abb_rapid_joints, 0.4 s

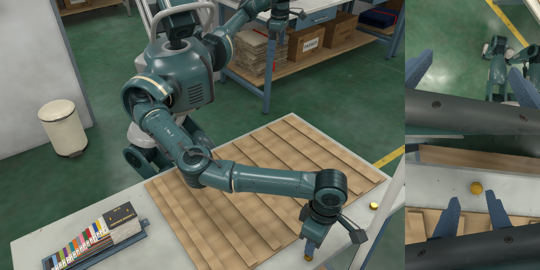R joints 87 34 -76 45 -101 98 -159, 615 -350 856, 0 -1 -100, -19 -98 1, 38. L joints 171 83 -133 125 -61 115 -135, 273 359 1014, 1 1 -100, 1 -100 -1, 110. Torso joints 260. Base. Camera 615 -836 1570, -40 66 -63, 88 48 -6
T_ROB_R: MoveAbsJ [87.4,33.5,-75.8,44.9,-100.9,97.7,-158.9], vmax, fine, tool0;
T_ROB_R: g_MoveTo 38.1;
T_ROB_L: MoveAbsJ [170.6,83.1,-132.9,125.0,-61.0,115.4,-134.6], vmax, fine, tool0;
T_ROB_L: g_MoveTo 110.0;
Set_torso [260.4];
Set_base [0.0,0.0,0.0];

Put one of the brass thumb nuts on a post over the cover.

T_ROB_R: MoveAbsJ [86.4,34.3,-75.9,45.7,-100.9,96.7,-158.9], vmax, fine, tool0;
Set_base [0.0,0.1,0.0];
